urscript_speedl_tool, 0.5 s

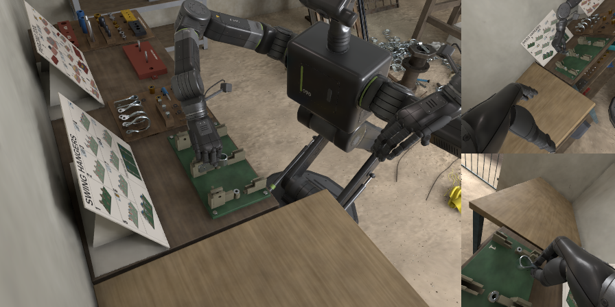R -32 754 718, 5 100 -2, 42 -4 -91, 0, tips 15 36 125, 17 52 126, 6 45 64, -10 42 57, -22 41 52. L 382 550 582, 0 100 0, 98 0 22, 96, tips 15 12 123, 21 -106 124, 4 -106 125, -13 -107 122, -28 -104 102. Base. Camera 861, 2 71 71, 100 -2 0

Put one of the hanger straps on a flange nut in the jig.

speedl(in_tool([0.027, 0.114, 0.045, -0.03, 0.01, 0.00]), a=5) # right
rq_move(255) # right
set_thumb([0.000, 0.000, 0.000]) # right
set_index([0.000, 0.000, 0.000]) # right
set_middle([0.000, 0.000, 0.000]) # right
set_ring([0.000, 0.000, 0.000]) # right
set_little([0.000, 0.000, 0.000]) # right
speedl(in_tool([0.000, 0.000, 0.000, 0.00, 0.00, 0.00]), a=5) # left
rq_move(0) # left
set_thumb([0.000, 0.000, 0.000]) # left
set_index([0.000, 0.000, 0.000]) # left
set_middle([0.000, 0.000, 0.000]) # left
set_ring([0.000, 0.000, 0.000]) # left
set_little([0.000, 0.000, 0.000]) # left
set_base([0.000, 0.000, 0.000])
